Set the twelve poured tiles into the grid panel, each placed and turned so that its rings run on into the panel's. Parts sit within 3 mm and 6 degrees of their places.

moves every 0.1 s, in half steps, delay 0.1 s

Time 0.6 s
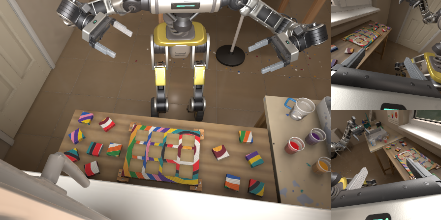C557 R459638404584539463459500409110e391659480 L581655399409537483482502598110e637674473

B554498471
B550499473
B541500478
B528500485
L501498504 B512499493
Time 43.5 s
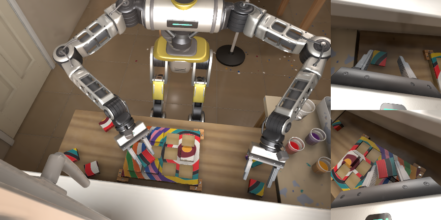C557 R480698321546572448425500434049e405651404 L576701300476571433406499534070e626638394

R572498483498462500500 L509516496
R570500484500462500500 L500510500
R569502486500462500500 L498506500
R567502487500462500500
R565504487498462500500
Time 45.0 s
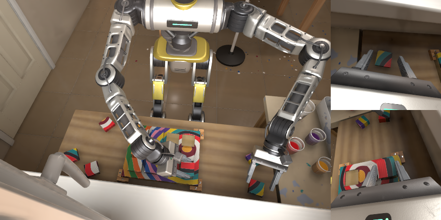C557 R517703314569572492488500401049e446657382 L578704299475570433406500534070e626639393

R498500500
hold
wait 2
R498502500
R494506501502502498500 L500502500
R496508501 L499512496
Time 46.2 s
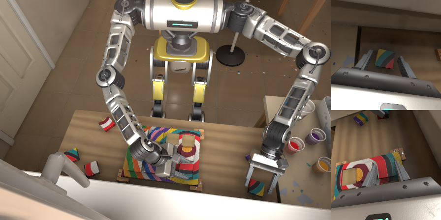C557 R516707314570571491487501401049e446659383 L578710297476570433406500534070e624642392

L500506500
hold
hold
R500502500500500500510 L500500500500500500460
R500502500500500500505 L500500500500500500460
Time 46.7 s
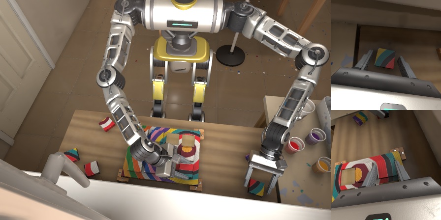C557 R516708314570571491487501401049e446659383 L578711297476570433406500534069e624643391

L500500500500500500460
R500502500 L500500500500500500490
R500500500 L500500500500500500490
L500500500500500500490
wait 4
R500482500 L486490503500504500500
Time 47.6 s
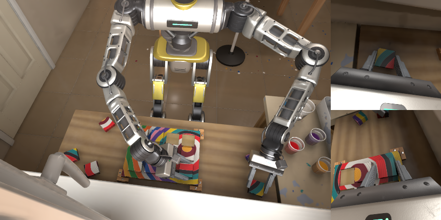C557 R516708314570571491487501401054e447660383 L578711297476570433406500534049e624643391

R494464499500504500500 L470478505500510500500
R471464498500518500500 L451474509500522500500
R445474500500530500516 L433478513500532500500e489476488
R425480503500532500500 L425480515500536500500
R411486504500532500500 L424482517500536500500
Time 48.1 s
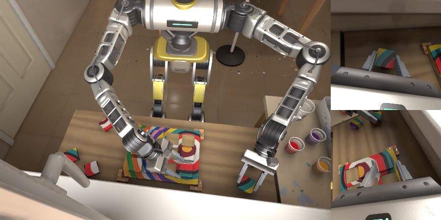C557 R507701314567571480471500404069e436657385 L565706300464570439414500551049e622640390

R404492503502534500500 L424486517500536500500
R402492504502532498500 L422488518500536500500
R400494504500530498500 L422490518500536500500
R399498505500530500500 L422490518500536500500
R399500505500530500500 L422490520500536500500
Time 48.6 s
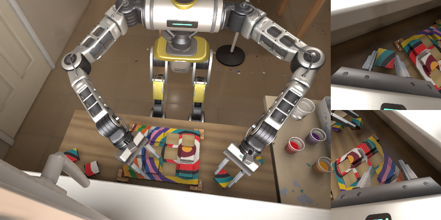C557 R480698315558571461444501417070e413654397 L544703304445570454436500577049e617641385

R400500504500530500500 L424490519498536500500
R399502505500530500500 L424492519498536500500
R399502507500530500500 L426494519500536500500
R399502505500530500500e465482543 L426494517500536500500
R399504505502530500500 L428494518500536500500
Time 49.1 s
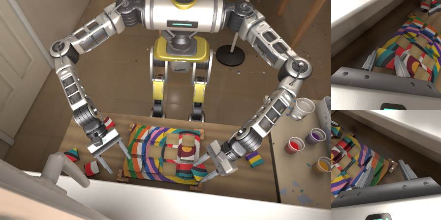C557 R452699316545571445422501437070e400652411 L523700310433570476466500594049e606646378

R399506505500530500500 L430496518500536500500
R401510506500530502500 L431498520500536500500
R417514507500526502500 L433500520500536500500
R439516504500520500500 L438502516500534500500
R467516501500512500500 L450506514500528500500
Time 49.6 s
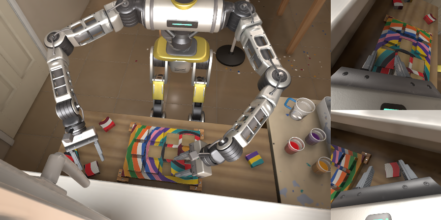C557 R427701318528571436408500460070e393649421 L504700315429570500500500600049e589650372

R492516500 L463510510500520500500
R500510500 L481514506498510500500
R500506500 L494514501
L500510498500500500500
R502500500 L500506498
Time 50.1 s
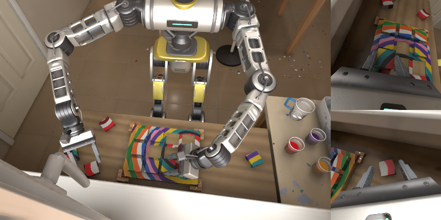C557 R424704318526571435407500463070e393650422 L497703317429570509513501599049e577653370

hold
hold
hold
R503512495500498500500 L504508499500500498500
R506526488500496500500 L506516499
R504530489 L504520499
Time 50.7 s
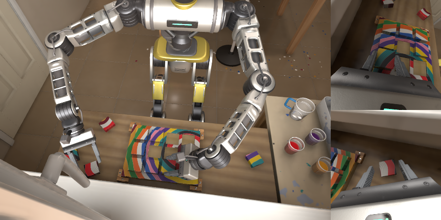C557 R425705317526571435407500463070e393650421 L497704316430570509513500599049e577653370

R501528494 L502518498
R502520498 L500512500
R502514500 L500508500
hold
R498502500
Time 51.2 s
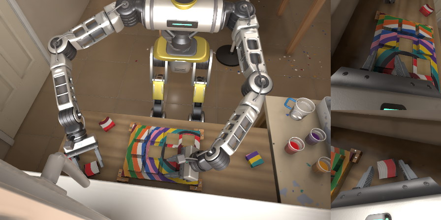C557 R426711316527571435408500462070e395653419 L498707316429570509513500599049e575655370

hold
R500500500500500500460 L500506500500500498511
R500500500500500500460
R500502500500500500460
R500502500500500500490
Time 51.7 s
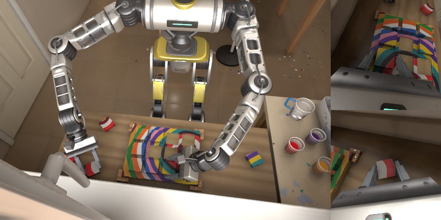C557 R426712316527571435408500462049e395653419 L498708316430571509513500599060e575655371

R500502500500500500490
R500502500500500500490
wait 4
R511482502 L502482500500498500500
R528464504500504500500 L510462500500494498500
R558454509500510500500 L544460502500488492500e564460502
R584460516500516500500 L580472508499482486510
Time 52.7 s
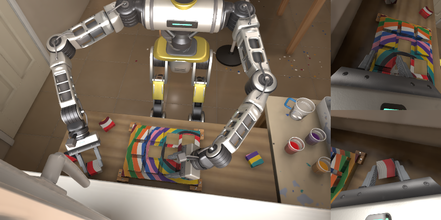C557 R430707317525571435407500464049e394652419 L500703316431572507510500600060e578653370

R596466517500518500500 L599480510499482486500
R598472516500520500500e521506466 L601486512501484487500
R599482518500520500500e527510459 L601492512502484489500
R601486518500520498500e538516450 L601496512502484489500
R601490518500520498500e549522444 L601498512502484489500
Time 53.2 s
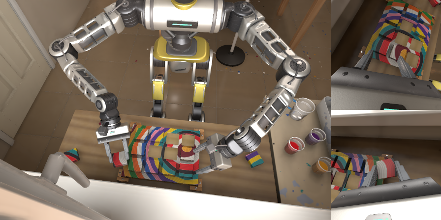C557 R456699322513571431402499481049e398652413 L527699319440580495493500600070e603643376

R601492518500520500500e558522440 L601498512502486489500
R601496520500520500500e570522437 L601500512501486487500
R601498520502520500500 L601500512503486487500
R601504520502520500500 L601502512504486489500
R599508518500520500500 L601504512502484489500
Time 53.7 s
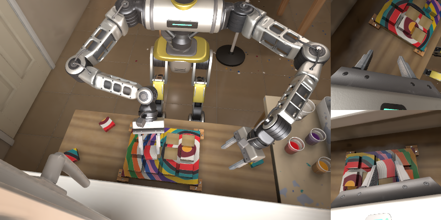C557 R484697327500572430400500500049e416658396 L555698323450586489478500598070e620639387

R584514516498518500500 L604508513504484489500
R560518513500514500500 L599508512504486489500
R532520507500508500500e538504487 L584514509504488491500
R511516502e511492493 L563518508503490493500
R500510500e499488496 L536518504501494496500
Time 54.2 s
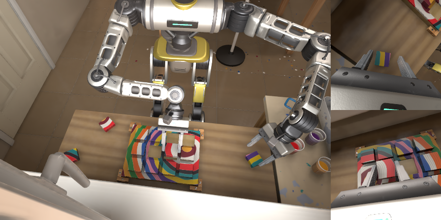C557 R501702330491571430401500513049e436663387 L581701326460590485465500594070e630638399

R498508500e497488497 L511514502
L500510500
L498506498
hold
hold
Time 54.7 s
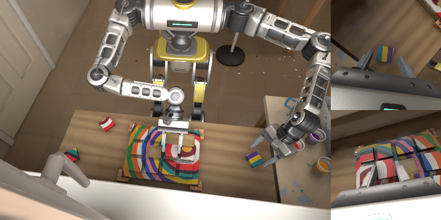C557 R501703330491571430401500512049e436661386 L583704326461591485464500593070e631639400

hold
R498508500502502500500 L495512497500498500500
R496514501504504499500 L491526496500496500500
R498516500 L491534496
R500514500 L493530497
R502512500 L498522498
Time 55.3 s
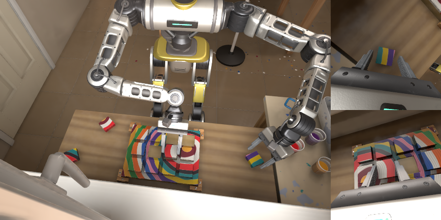C557 R500705330490572432401500514049e436662387 L582709326462591484462500592070e630640399

R500508500 L500514500
hold
hold
R500502500500500500510 L500500500502500500460
R500502500500500500505 L500502500502500500460
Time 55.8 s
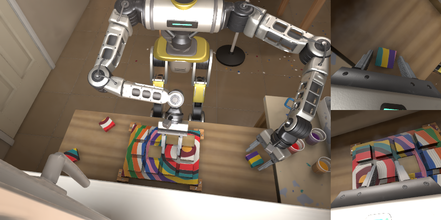C557 R500707330490572432401500514049e436663387 L581712325462591484462500593070e629641398

L500502500500500500460
L500502500500500500490
L500502502500500500490
L500502502500500500490
hold
L500502500
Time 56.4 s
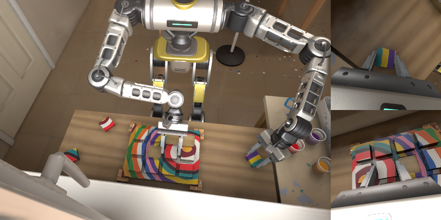C557 R500707330490572432401500514054e436663387 L581712325462591485462500593049e629641398

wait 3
R500482500500502500500 L486486501500498500500
R492464500500506500500 L466472502500492500500
R463462500500518500500 L437466502498482500500e493478489
R430472500500530500516e472478502 L415470505500474500500
R407482499500534500500e456466506 L403474506500470500500
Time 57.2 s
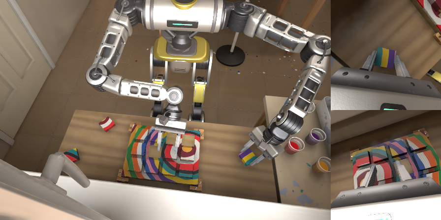C557 R495701330484572433403500524054e435661387 L572707326463591481453500588049e629639397

R397488499500534500500e447464512 L401480506500468500500
R393492500502532500500e447472518 L401484508500468500500
R391494500502530500500 L401488508500470500500
R393496500500530500500 L401488506500470502500
R393498500500530500500 L401490506500468502500
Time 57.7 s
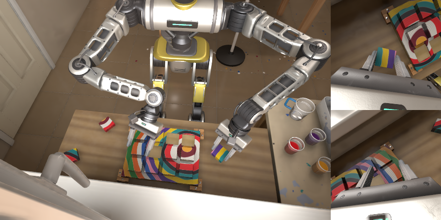C557 R466698330465573441414500552070e421653391 L544702328471591471430500572049e619634386

R393500500500528500500 L401492508500468500500
R393500500500528500500 L401492508500468500500e416488454
R395500499500528500500 L403494508500468500500e411490459
R396502501500528500500 L403496508500468500500e404494465
R396504501500528502500 L401498508498468500500
